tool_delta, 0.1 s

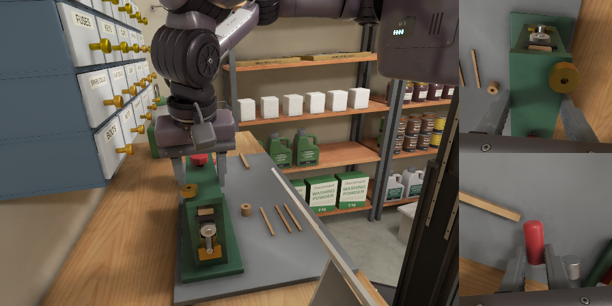R -96 300 675, -2 100 -1, 59 0 -81, 20. L -61 205 384, -4 97 25, -99 0 -16, 55. Base. Camera 371, -2 38 93, 100 7 0

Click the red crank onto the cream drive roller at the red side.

R497504499500499483480 L499501500500500500490 B500500500
